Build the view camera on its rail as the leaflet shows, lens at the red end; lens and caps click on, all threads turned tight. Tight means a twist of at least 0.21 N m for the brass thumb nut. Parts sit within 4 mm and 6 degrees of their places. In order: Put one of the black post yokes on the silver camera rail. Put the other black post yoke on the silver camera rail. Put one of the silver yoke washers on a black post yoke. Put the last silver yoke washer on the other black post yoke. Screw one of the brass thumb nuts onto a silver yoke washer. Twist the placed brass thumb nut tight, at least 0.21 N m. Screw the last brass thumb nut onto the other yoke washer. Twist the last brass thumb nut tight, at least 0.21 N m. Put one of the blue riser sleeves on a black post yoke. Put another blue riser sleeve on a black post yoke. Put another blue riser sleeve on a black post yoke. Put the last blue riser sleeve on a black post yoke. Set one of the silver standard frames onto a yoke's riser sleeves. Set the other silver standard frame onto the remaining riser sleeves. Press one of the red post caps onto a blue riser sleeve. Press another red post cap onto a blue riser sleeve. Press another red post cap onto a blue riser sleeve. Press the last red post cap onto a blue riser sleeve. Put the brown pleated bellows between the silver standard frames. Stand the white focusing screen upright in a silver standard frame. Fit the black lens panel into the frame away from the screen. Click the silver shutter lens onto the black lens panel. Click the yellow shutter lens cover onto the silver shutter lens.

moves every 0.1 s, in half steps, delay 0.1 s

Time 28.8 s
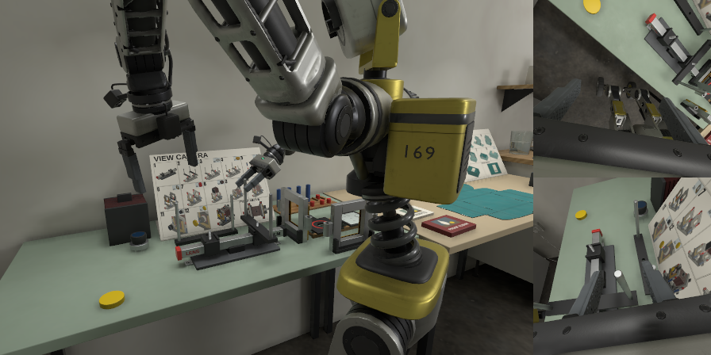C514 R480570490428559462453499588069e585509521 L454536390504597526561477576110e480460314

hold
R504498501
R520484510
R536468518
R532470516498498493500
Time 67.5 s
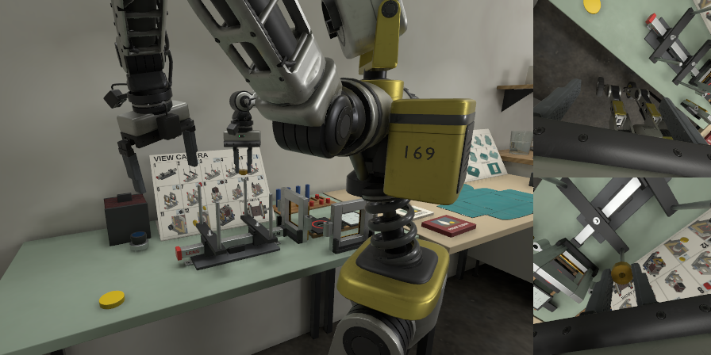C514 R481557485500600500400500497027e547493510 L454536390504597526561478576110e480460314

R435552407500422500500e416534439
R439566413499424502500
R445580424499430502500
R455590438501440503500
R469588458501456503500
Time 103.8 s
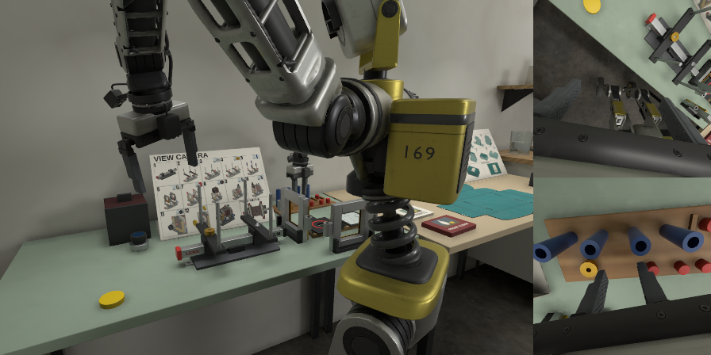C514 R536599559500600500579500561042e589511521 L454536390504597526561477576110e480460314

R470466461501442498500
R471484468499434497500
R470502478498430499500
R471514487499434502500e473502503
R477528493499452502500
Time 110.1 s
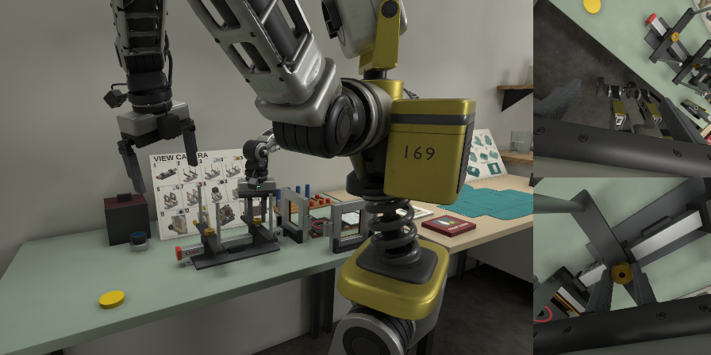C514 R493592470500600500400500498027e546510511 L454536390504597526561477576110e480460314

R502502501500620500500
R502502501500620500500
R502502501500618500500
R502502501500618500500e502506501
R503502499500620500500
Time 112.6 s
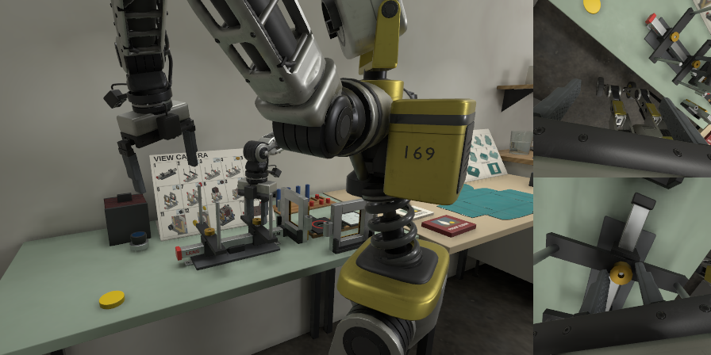C514 R494592470500600500587500450037e549518512 L454536390504597526561477576110e480460314

R499498502500388500500
R499500502500384500500
R500500500500384500500
R500500500500386500500e494486498
R500500500500386500500
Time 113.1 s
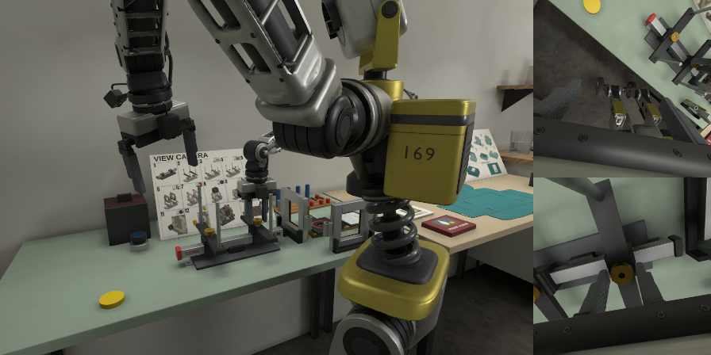C514 R494592470500600500587500549037e548515512 L454536390504597526561477576110e481460314

R500500500500384500500
R500500500500384500500
R500498500500384500500
R500500500500384500500
R500500500500384500500e496490499
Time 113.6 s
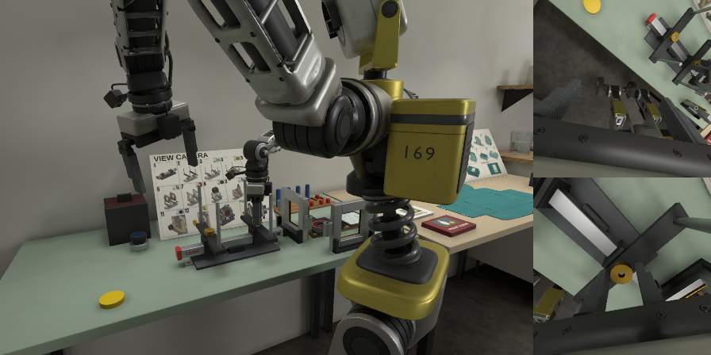C514 R494592470500600500498500600037e547513512 L454536390504597526561477576110e480460314

R500500500500386500500
R500500500500386500500
R500500500500384500500
R500500500500384500500e496486499
R500500500500384500500
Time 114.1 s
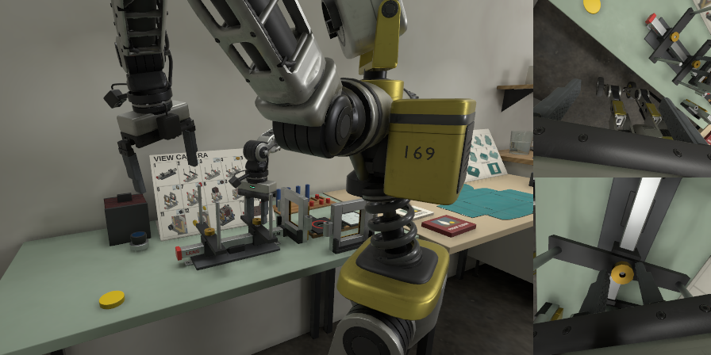C514 R494592470500600500411500546037e547511512 L454536390504597526561477576110e480460314

R500500500500384500500
R500500500500384500500
R500500500500386500500
R500500500500386500500
R500500500500384500500
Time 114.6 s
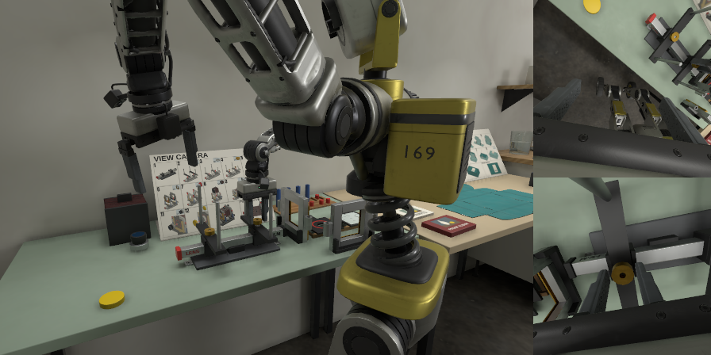C514 R494592470500600500417500444037e546509511 L454536390504597526561477576110e480460314

R500500500501384498500e495488496
R500500500501384498500
R498500499500384500500
R500500500500392500500
R500500500500432500500
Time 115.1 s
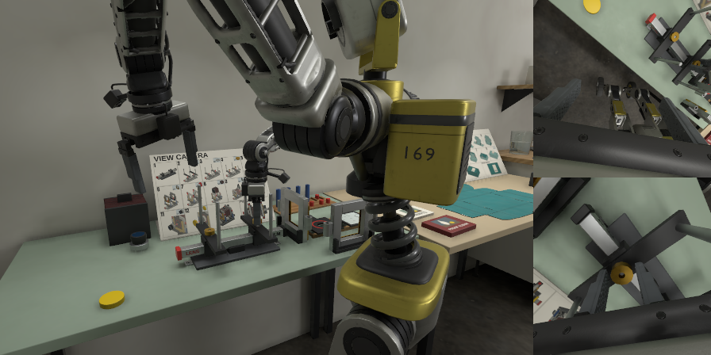C514 R493592470500600500510500401037e545507511 L454536390504597526561477576110e481460314

hold
R500500500
hold
R500500500500500500493
hold
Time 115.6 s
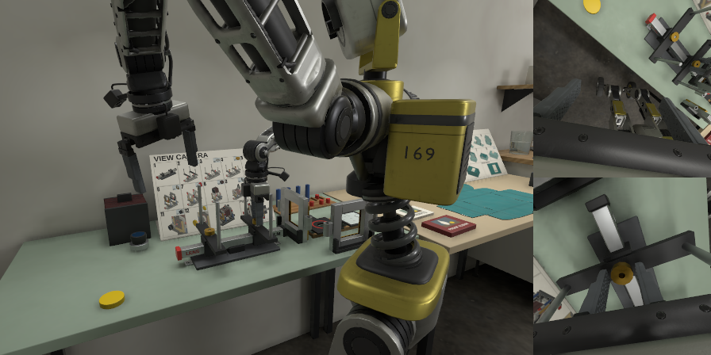C514 R493592470500600500530500404032e545507511 L454536390504597526561477576110e481460314

R500500500500500500493
hold
R500500500500508500500
R500500500500548500500
R500500500500592500493e500498500
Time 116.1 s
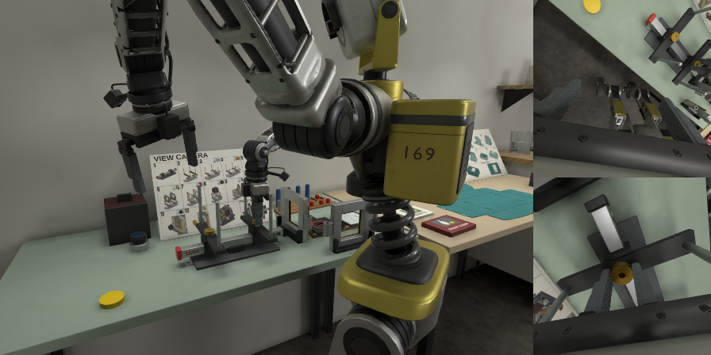C514 R493592470500600500523500403028e545507511 L454536390504597526561477576110e481460314

R500500500500612500500
R500500500500614500500
R502500501500614500500
R502500501500616500500
R502500501500616500500
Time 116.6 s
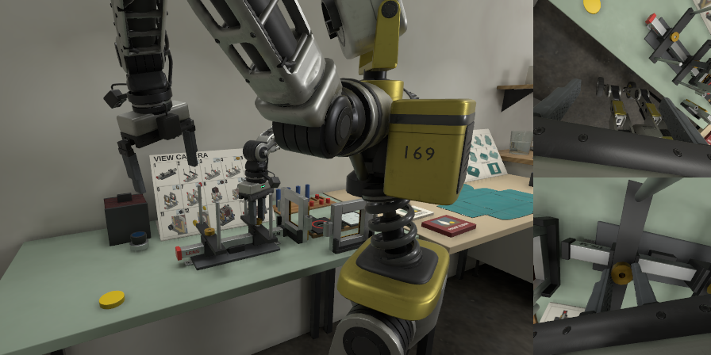C514 R493592470500600500429500430027e546508511 L454536390504597526561477576110e481460314

R500500500500616500500e500502500
R500500500500616500500
R502500501500616500500
R502500501500616500500
R502500501500616500500e500500500
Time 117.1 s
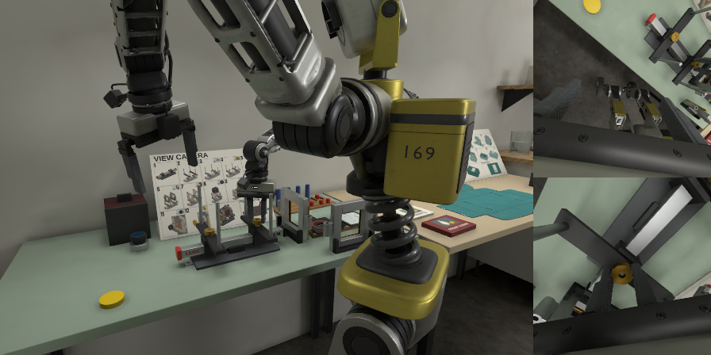C514 R493592470500600500405500530027e546510512 L454536390504597526561477576110e480460314

R502500501500616500500
R502500501500614500500
R502500501500614500500
R502500501500616500500
R502500501500616500500
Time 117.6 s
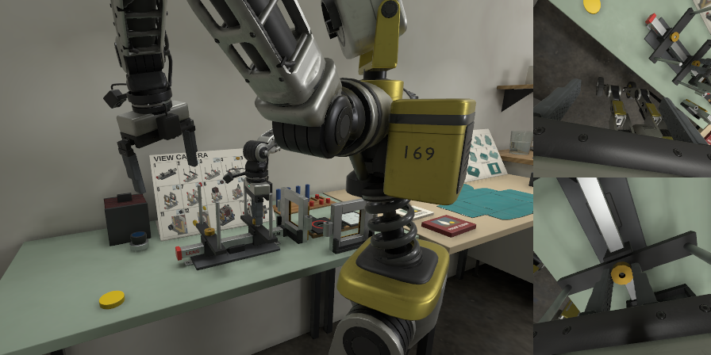C514 R493592470500600500481500598027e547512512 L454536390504597526561477576110e480460314

R502500501500616500500e502504501
R502500501500616500500
R500500500500616500500
R500500500500616500500
R502500501500616500500
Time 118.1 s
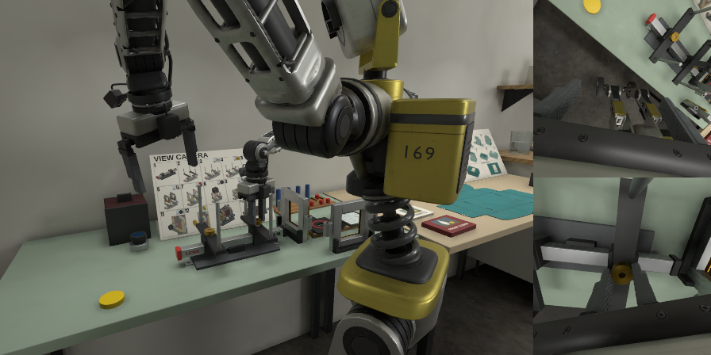C514 R493592470500600500577500563027e548514512 L454536390504597526561477576110e480460314

R502500501500616500500e504506501
R502500501500614500500
R500500500500614500500
R500500500500608500500
R500500500500568500500e500502500
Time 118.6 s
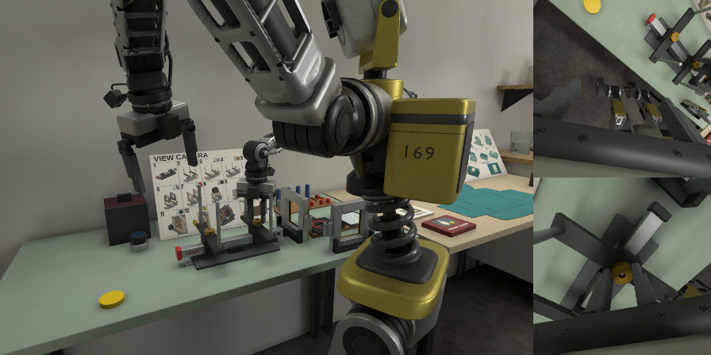C514 R493592470500600500593500463027e548517512 L454536390504597526561477576110e480460314

R502500501500526500500
hold
hold
R500500500500500500510
hold
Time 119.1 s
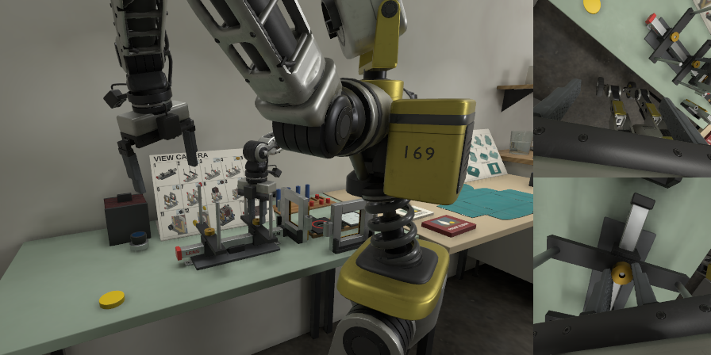C514 R493592470500600500583500444032e549517512 L454536390504597526561477576110e480460314

R500500500500490500500
R500500500500452500500
R500498500500410500500
R501498498500390500500
R500500500499386502500e494486498
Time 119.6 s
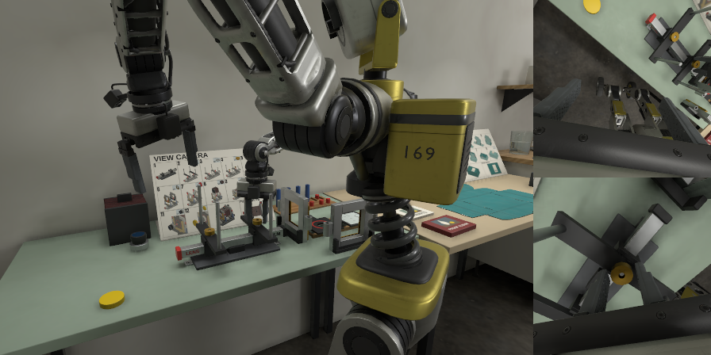C514 R494592470500600500599500486037e548517512 L454536390504597526561477576110e480460314

R500500500499386502500
R500500500500386500500
R500500500500386500500
R500500500500386500500
R500500500500386500500
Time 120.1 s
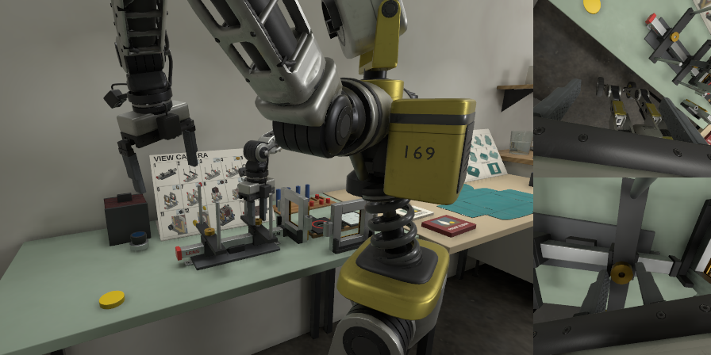C514 R494592470500600500560500580037e548514512 L454536390504597526561477576110e480460314

R500500500500386500500e494486498
R500500500500386500500
R498498499500386500500
R500500500500386500500
R500500500500388500500
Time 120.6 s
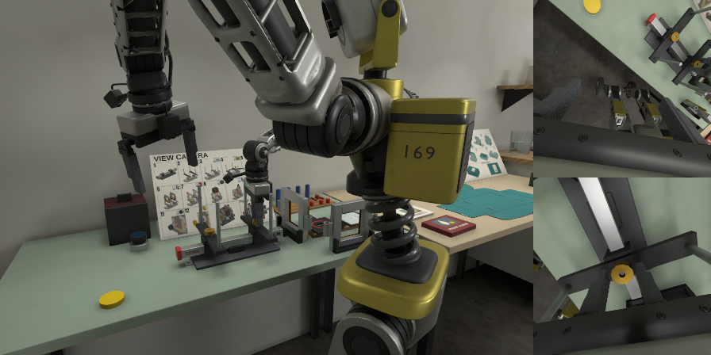C514 R493592470500600500460500591037e547512512 L454536390504597526561477576110e480460314

R500500500500388500500
R500500500500386500500e496488499
R500500500500386500500
R500500500500386500500
R500500500500386500500
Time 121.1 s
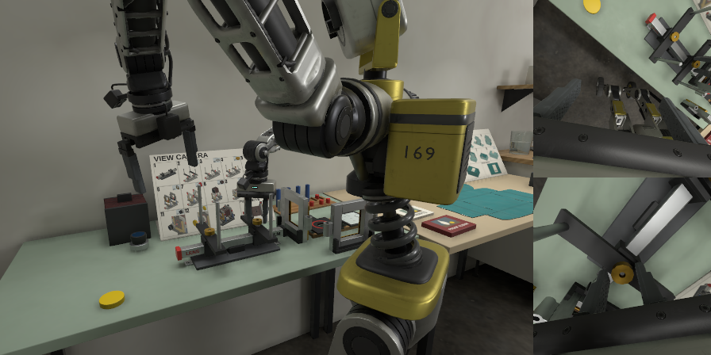C514 R493592470500600500400500510037e546510511 L454536390504597526561477576110e480460314

R500500500500386500500
R500500500500386500500
R500500500500386500500e496492500
R500500500500386500500
R500500500500386500500
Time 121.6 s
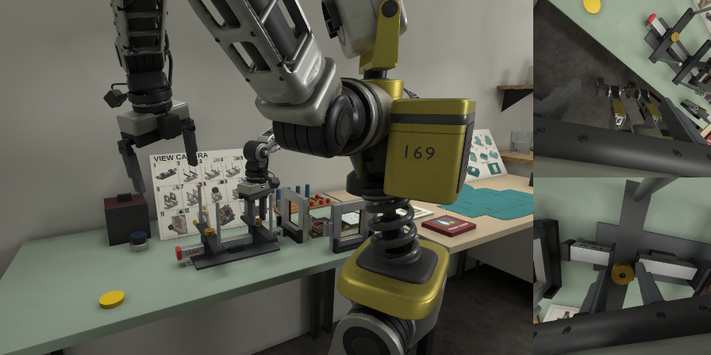C514 R493592470500600500443500418037e546508511 L454536390504597526561477576110e480460314

R500500500500386500500
R500500500500394500500
R500500500500434500500e495494496
R500500500500476500500
hold
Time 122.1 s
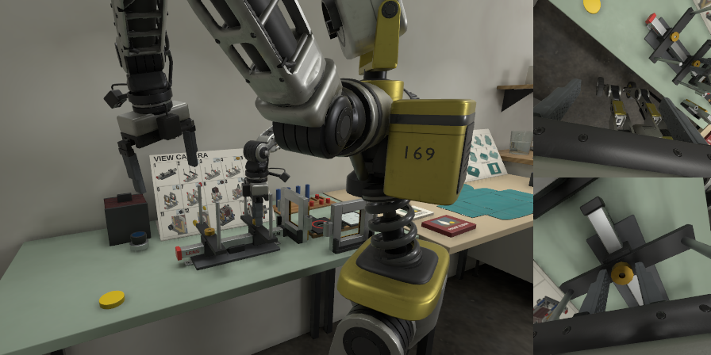C514 R493592470500600500522500402037e545507511 L454536390504597526561477576110e480460314

hold
R500500500500500500493
hold
hold
R500500500500500500493
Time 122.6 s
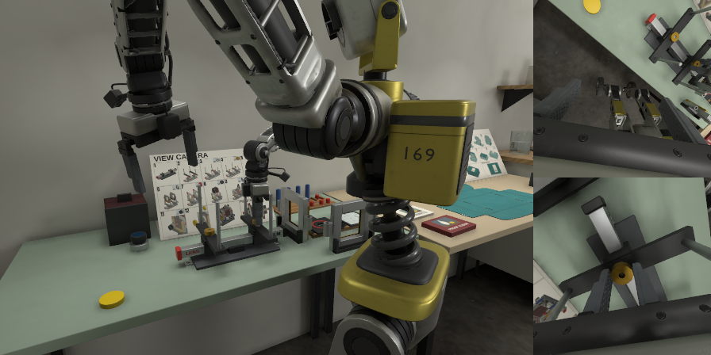C514 R494592470500600500523500403030e545507511 L454536390504597526561477576110e481461314

hold
R500500500500502500493
hold
R500500500500500500493
R500500500500508500500
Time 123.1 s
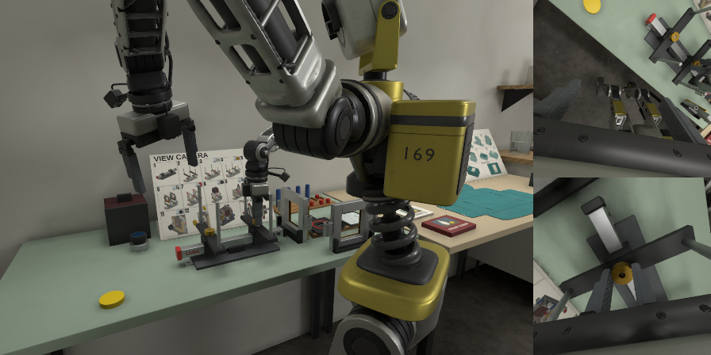C514 R493592470500600500522500402027e545507511 L454536390504597526561477576110e481461314

R500500500500546500500
R500500500500588500500
R500500500500610500500
R500500500500614500500e498504499
R500500500500614500500
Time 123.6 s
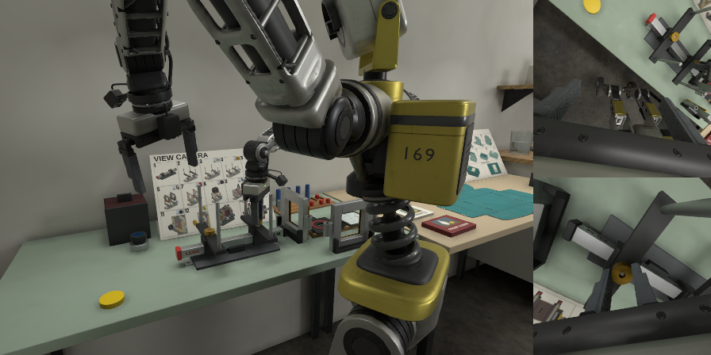C514 R493592470500600500458500409027e545508511 L454536390504597526561477576110e481461314

R500500500500614500500
R500500500500614500500e500506500
R500500500500614500500
R502500501500614500500
R502500501500614500500e500500500
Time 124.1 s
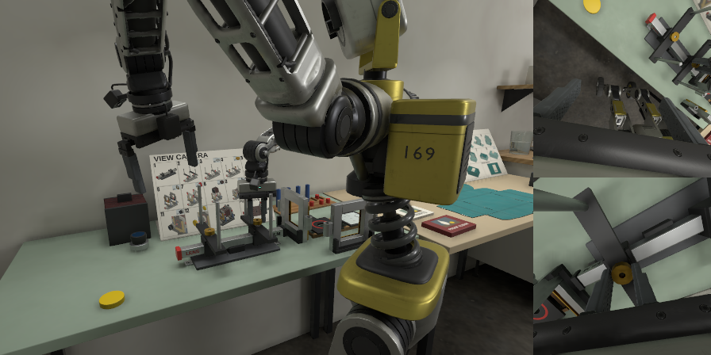C514 R493592470500600500400500492027e546509511 L454536390504597526561477576110e480460314

R502500501500614500500
R502500501500614500500
R502500501500614500500
R502500501500614500500
R502500501500614500500
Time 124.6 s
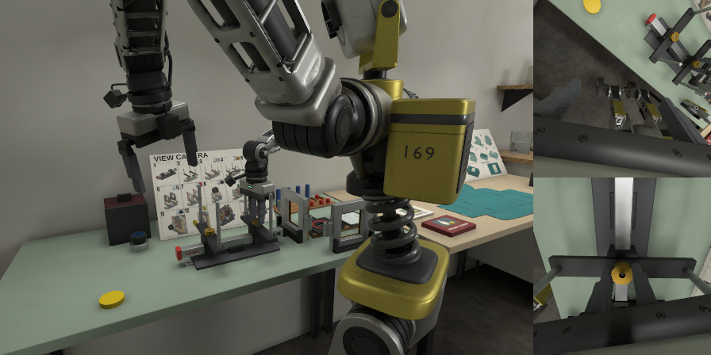C514 R493592470500600500445500583027e546511511 L453536390504597526561477576110e480460314

R502500501500614500500e502504501
R502500501500614500500
R502500501500614500500
R503500499500614500500
R503500499500614500500
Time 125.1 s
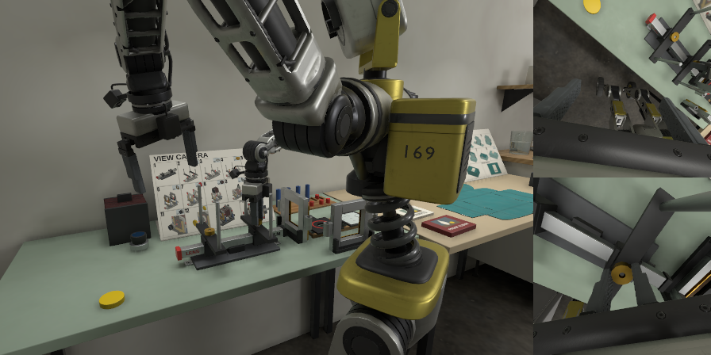C514 R493592470500600500546500589027e547513512 L454536390504597526561477576110e480460314

R503500499500614500500e502504501
R503500499500614500500
R503500499500614500500
R501500498500614500500
R501500498500614500500
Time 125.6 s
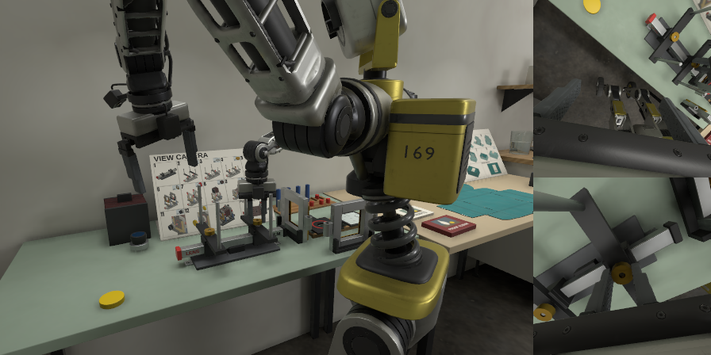C514 R493592470500600500600500503027e548516512 L454536390504597526561477576110e480460314

R501500498500606500500e502506501
R501500498500568500500
hold
hold
hold
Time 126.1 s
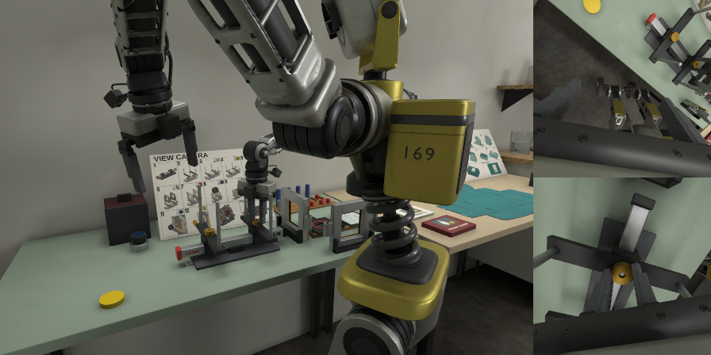C514 R493592470500600500583500444027e549517512 L454536391504597526561477576110e481460314

R500500500500500500510
hold
hold
R500500500
R500500500500474500500
R500500500500430500500
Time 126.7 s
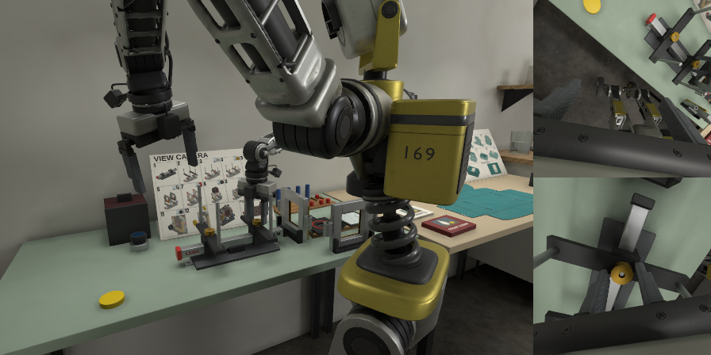C514 R493592470500600500583500444037e549517512 L454536390504597526561477576110e481460314

R500498500500400500500
R500498500500390500500
R500500500500388500500e494486498
R500500500500388500500
R500500500500388500500
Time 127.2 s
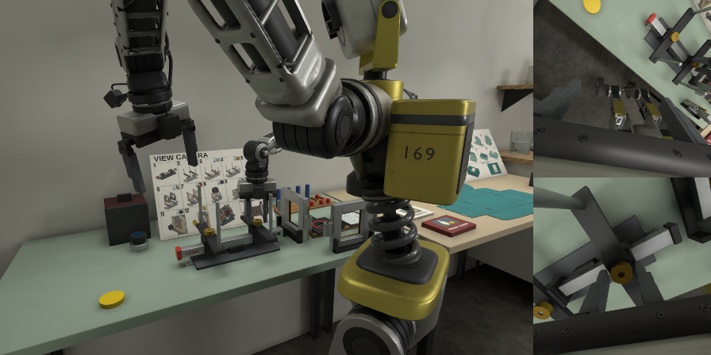C514 R494592470500600500596500526037e548515512 L454536390504597526561477576110e480460314

R500500500500388500500
R500500500500388500500
R500500500500388500500e494486498
R500500500500388500500
R500500500500388500500
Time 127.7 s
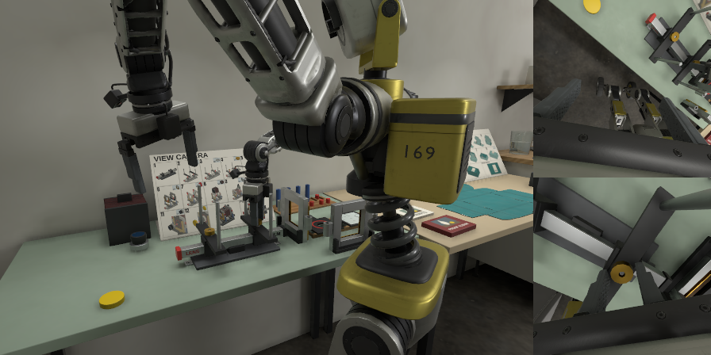C514 R494592470500600500526500597037e547513512 L454536390504597526561477576110e480460314

R500500500500388500500
R500500500500388500500
R500500500500388500500
R500500500500388500500e496488499
R500500500500388500500
